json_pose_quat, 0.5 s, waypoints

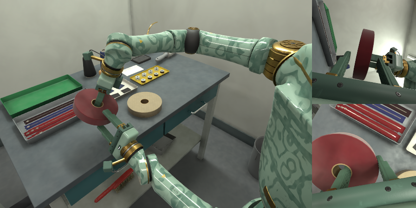R 668 -299 150, 44 -4 -90, -4 -100 3, 56. L 636 -201 130, 69 -65 32, -41 0 91, 60. Camera 466 271 556, 0 -80 -61, -100 0 0
{"right": {"position": [0.668, -0.299, 0.150], "rotation": [0.020, 0.974, -0.014, 0.227], "gripper": 0.056}, "left": {"position": [0.636, -0.201, 0.130], "rotation": [0.692, 0.564, 0.153, 0.424], "gripper": 0.060}}

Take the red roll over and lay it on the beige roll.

{"right": {"position": [0.659, -0.308, 0.148], "rotation": [0.019, 0.976, -0.024, 0.217], "gripper": 0.046}, "left": {"position": [0.604, -0.169, 0.118]}}
